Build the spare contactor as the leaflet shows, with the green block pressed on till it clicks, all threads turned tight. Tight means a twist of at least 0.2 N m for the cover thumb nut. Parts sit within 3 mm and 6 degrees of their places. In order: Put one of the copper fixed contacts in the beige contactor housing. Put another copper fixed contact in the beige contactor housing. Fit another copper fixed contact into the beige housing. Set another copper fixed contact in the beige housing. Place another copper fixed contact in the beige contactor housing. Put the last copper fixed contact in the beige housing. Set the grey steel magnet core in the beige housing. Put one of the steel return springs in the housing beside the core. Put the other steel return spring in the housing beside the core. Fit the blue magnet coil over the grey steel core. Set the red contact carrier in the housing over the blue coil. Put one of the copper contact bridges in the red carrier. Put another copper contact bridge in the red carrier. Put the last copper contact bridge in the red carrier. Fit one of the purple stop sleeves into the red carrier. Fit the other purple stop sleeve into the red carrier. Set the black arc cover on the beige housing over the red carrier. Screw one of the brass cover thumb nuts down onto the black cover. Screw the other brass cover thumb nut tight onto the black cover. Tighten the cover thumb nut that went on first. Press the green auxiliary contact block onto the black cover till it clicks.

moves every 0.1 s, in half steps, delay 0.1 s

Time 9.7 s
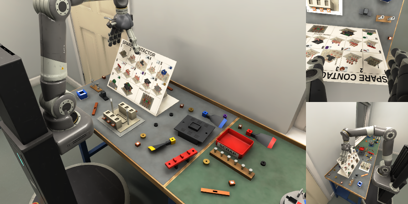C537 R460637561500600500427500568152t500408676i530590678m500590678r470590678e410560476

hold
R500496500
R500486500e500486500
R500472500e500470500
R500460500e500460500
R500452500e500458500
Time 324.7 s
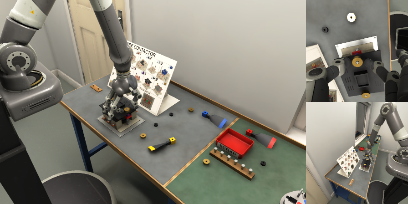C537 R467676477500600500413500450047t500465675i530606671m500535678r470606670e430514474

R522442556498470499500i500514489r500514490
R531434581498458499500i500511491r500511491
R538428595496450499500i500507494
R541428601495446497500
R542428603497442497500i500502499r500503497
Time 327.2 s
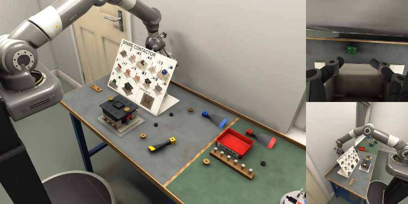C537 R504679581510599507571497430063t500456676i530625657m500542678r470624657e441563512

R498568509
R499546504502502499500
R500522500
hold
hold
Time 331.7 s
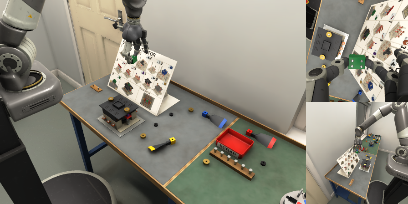C537 R472636520490599507536497593034t500470675i530596676m500527678r470595676e428507455

R460564426499420502500
R460568424500420500500
R460572424500420500500
R461574430498424501500
R467570443498438501500
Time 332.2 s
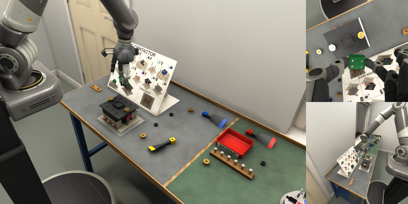C537 R461654499487599498460497591034t500470675i530596676m500527678r470595676e433510448

R475562457499454498500
R487550475499474498500
R495538491
R500520500
hold
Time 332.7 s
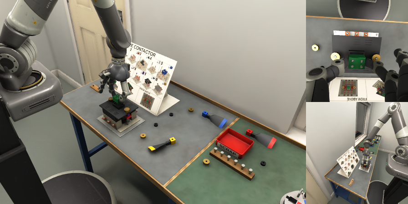C537 R456670489489599493429497571034t500470675i530596676m500527678r470595676e441515450

R500498500500500500500
hold
hold
R500504500
R500508500498498501500
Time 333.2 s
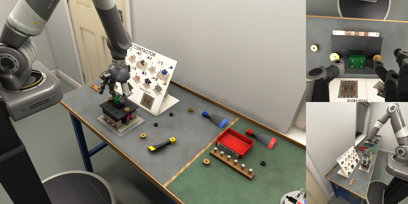C537 R456671489489599493429497571034t500470675i530596676m500527678r470595676e442516450

R500514500
R500518500
hold
R500502500
hold
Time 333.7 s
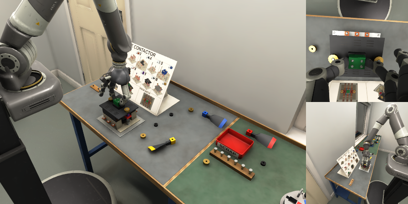C537 R456674488489599492429498570034t500470675i530596676m500527678r470595676e444518452

hold
R500502500t500522492m500466486
R500506500t500530488m500456479r500501500
R501510502t500531487i500499500m500455477
R501516502m500454477r500499500
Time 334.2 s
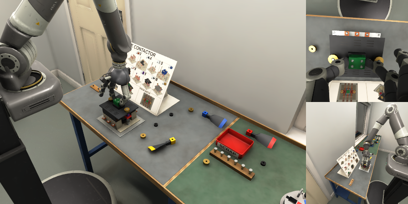C537 R456674488489599492429498570033t500471675i530596676m500527677r470596676e445518453

R500520500r500499500
R500522500m500454477
R501524502
R501526502
R501528502
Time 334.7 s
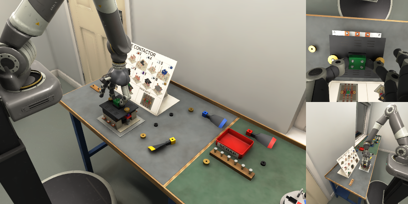C537 R456675488489599492429498570032t500471674i530595676m500527677r470595676e445519453

R501528502
R501528502
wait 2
R501518502
R501510502
R501504502
R501500502
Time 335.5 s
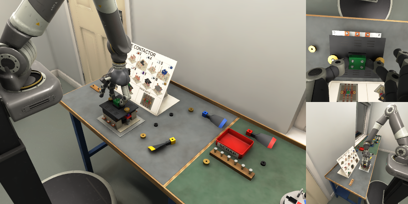C537 R456675488489599492429498570033t500471674i530595676m500527677r470595676e445519453

R501498502
R501496502
hold
R501496502
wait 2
R501498502t500516495m500475491
Rt500501500m500499500
Rt500499500m500501500
Rt500498500m500502500
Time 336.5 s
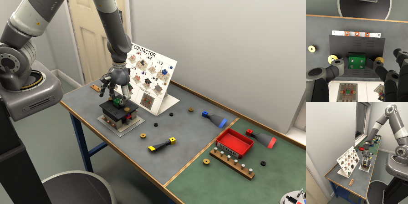C537 R456675488489599492429498570035t500469675i530595676m500527678r470595676e444518453

Rt500497500m500503500
R500496500t500492500i500509496m500509500r500509496
R500474500t500482500i500517491m500516500r500519490
R500448500t500487500i500517490r500519489
R499428498i500516490r500514490
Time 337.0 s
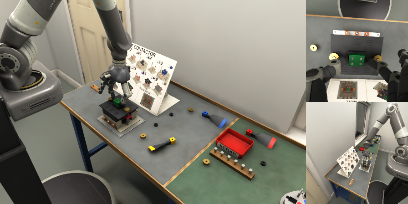C537 R456670489489599492429498570059t500457675i530606671m500540678r470608670e443517451

R498418499t500497500i500514490r500509493
R498416499i500511491r500510492
R499422498
R500438500
R500458500r500502498
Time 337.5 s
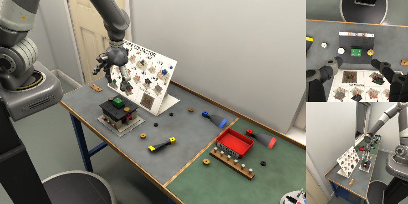C537 R456647489490599492429498570070t500453675i530624658m500545678r470624658e423503444

R500480500i500501499
hold
Rr500502498
R500500500
hold
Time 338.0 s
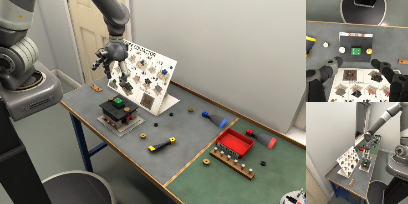C537 R456645489489599492429498570070t500453675i530624657m500545678r470623659e421503444

hold
hold
hold
hold
hold
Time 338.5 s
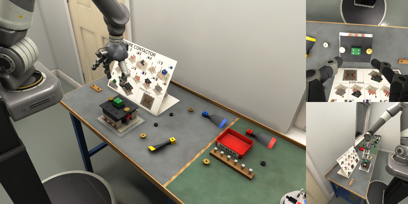C537 R456645489489599492429498570070t500453675i530624657m500545678r470623659e421502444

hold
hold
hold
hold
hold
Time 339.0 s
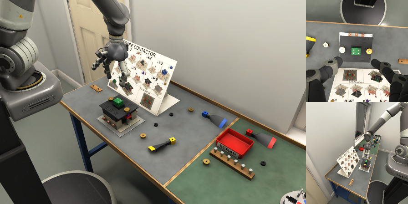C537 R456645489489599492429498570070t500453675i530624657m500545678r470623659e421502444

done
